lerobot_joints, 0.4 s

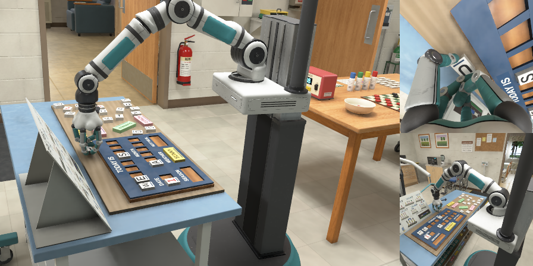R joints -6 57 77 0 46 -94, 693 63 40, 0 0 -100, -18 98 0, 35, tips 0 -37 147, -20 7 93, 11 17 148, -12 16 148, 13 4 122. Torso joints 698. Base. Camera 806 1489 684, -33 -87 -37, -94 33 7
{"j1.pos": -5.6, "j2.pos": 56.6, "j3.pos": 77.4, "j4.pos": -0.2, "j5.pos": 45.9, "j6.pos": -94.4, "grip.pos": 22, "thumb_x.pos": 0.0, "thumb_y.pos": -36.8, "thumb_z.pos": 146.7, "index_x.pos": -19.6, "index_y.pos": 6.9, "index_z.pos": 93.0, "middle_x.pos": 11.1, "middle_y.pos": 16.5, "middle_z.pos": 147.8, "ring_x.pos": -11.7, "ring_y.pos": 16.4, "ring_z.pos": 147.8, "little_x.pos": 12.9, "little_y.pos": 4.3, "little_z.pos": 122.3, "t1.pos": 697.6, "forward.pos": 0.0, "left.pos": 0.0, "turn_left.pos": 0.0}

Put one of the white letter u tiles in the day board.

{"j1.pos": -9.3, "j2.pos": 45.6, "j3.pos": 92.1, "j4.pos": -1.8, "j5.pos": 41.3, "j6.pos": -65.2, "grip.pos": 13, "thumb_x.pos": 0.0, "thumb_y.pos": -26.2, "thumb_z.pos": 142.9, "index_x.pos": -19.5, "index_y.pos": 6.7, "index_z.pos": 93.4, "middle_x.pos": 7.9, "middle_y.pos": 9.0, "middle_z.pos": 144.2, "ring_x.pos": -8.5, "ring_y.pos": 8.0, "ring_z.pos": 144.0, "little_x.pos": 13.8, "little_y.pos": 5.0, "little_z.pos": 120.8, "t1.pos": 697.5, "forward.pos": -0.1, "left.pos": -0.1, "turn_left.pos": 0.0}
